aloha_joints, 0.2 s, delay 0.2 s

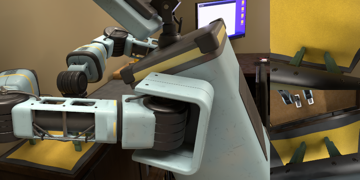R joints 132 -8 -103 91 111 -75 94, 362 122 14, 0 0 -100, 0 100 0, 55. L joints 120 25 -97 84 98 -88 58, 550 124 14, 1 0 -100, -1 100 0, 56. Torso joints 450. Base. Camera -98 714 429, 38 -87 -33, -93 -37 -10
[2.094, 0.444, -1.685, 1.461, 1.707, -1.532, 1.014, 0.51, 2.302, -0.138, -1.794, 1.597, 1.929, -1.307, 1.643, 0.50, 0.450, 0.000, 0.000, 0.000]

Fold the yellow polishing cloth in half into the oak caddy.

[2.092, 0.445, -1.686, 1.466, 1.701, -1.528, 1.018, 0.46, 2.297, -0.140, -1.796, 1.592, 1.931, -1.308, 1.639, 0.45, 0.449, 0.000, 0.000, 0.000]
